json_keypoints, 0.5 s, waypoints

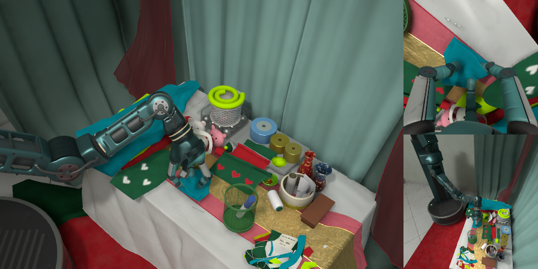R 629 157 19, 6 -3 -100, -81 58 -7, 34, tips 0 -31 153, 20 12 152, -19 11 152. Camera 627 -567 891, 3 72 -69, 100 -3 1
{"arm": {"points": [621.8, 161.1, 138.7, 650.8, 141.5, 20.7, 606.9, 173.1, 17.2], "thumb": [0.0, -30.8, 152.5], "index": [20.4, 11.8, 152.2], "middle": [-18.9, 10.9, 151.8]}}

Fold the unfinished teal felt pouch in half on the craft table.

{"arm": {"points": [596.4, 178.9, 134.4, 648.6, 143.8, 28.5, 604.7, 173.8, 11.6], "thumb": [0.0, -31.4, 152.0], "index": [20.1, 11.5, 152.4], "middle": [-20.3, 12.2, 153.0]}}
